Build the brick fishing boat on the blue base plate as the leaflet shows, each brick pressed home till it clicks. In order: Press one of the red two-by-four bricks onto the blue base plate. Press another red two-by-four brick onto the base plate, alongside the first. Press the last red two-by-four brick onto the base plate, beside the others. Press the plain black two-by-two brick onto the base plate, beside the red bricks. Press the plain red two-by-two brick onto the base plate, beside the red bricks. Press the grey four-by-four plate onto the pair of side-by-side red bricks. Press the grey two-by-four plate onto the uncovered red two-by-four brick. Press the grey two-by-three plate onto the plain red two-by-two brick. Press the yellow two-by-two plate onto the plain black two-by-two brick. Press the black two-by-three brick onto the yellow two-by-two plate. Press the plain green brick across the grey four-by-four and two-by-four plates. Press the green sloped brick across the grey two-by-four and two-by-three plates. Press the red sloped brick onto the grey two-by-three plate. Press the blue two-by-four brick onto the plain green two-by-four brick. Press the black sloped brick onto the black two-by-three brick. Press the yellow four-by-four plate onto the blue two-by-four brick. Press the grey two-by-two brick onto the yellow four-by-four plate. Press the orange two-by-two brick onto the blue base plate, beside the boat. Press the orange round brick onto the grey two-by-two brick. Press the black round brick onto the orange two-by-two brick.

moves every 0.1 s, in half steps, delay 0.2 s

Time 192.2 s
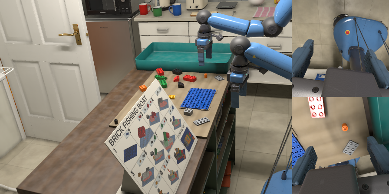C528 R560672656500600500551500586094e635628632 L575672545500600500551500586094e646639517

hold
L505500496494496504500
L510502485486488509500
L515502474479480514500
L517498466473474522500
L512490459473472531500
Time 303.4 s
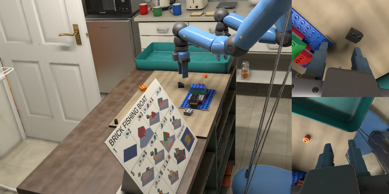C528 R583675664500600500599500514030e649639625 L527680636500600499488501599045e578620575

L496544512502516501500
L500528500
hold
L501500498500500500500
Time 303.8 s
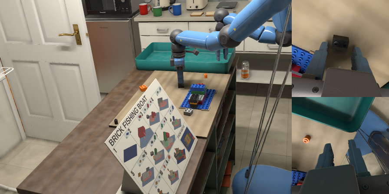C528 R583675664500600500599500514030e649639625 L525689640500600500506500600045e575615580

hold
hold
L500512500
L498524499
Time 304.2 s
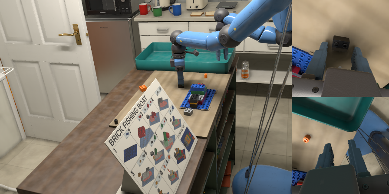C528 R583675664500600500599500514030e649639625 L525689640500600500506500600045e575615580

L498526499
L500520500500498500460
L500510500500500500460
L500502500502500501460
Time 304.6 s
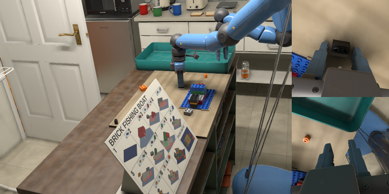C528 R583675664500600500599500514030e649639625 L525695640500600500505500600045e573613581

hold
L501500498500500500469
hold
L500496500
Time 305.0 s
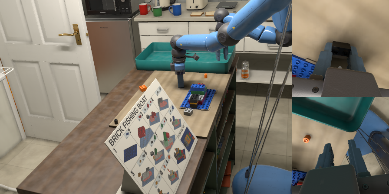C528 R583675664500600500599500514030e649639625 L525695640500600500505500600031e574613581

L500478500
L500458500500502500500
L504436493500516500500
L505420482500534500500
L508426459498552499500
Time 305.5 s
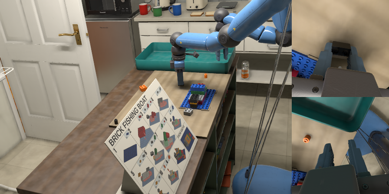C528 R583675664500600500599500514030e649639625 L525688640500600500508500600030e576617578

L510444437498564499500
L511466422498572499500
L513482414498576499500
L514492415498578499500
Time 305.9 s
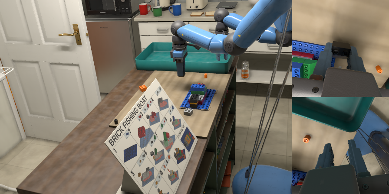C528 R583675664500600500599500514030e649639625 L526674630499600501548500588030e580625569

L513496417498580499500
L513498419498580499500
L513498419500578500500
L513498414499578502500
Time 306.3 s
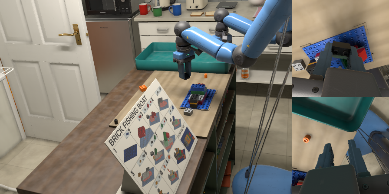C528 R583675664500600500599500514030e649639625 L530672611500600500589500545030e587633556

L514500411500578504500
L513512412499570502500
L512526423496560498500
L509538453496540498500
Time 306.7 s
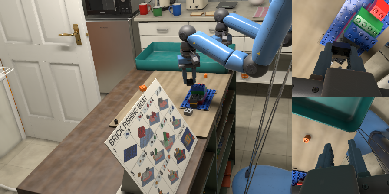C528 R583675664500600500599500514030e649639625 L533672592498600501599502488030e595638544

L503540481498522499500
L500526496
hold
hold
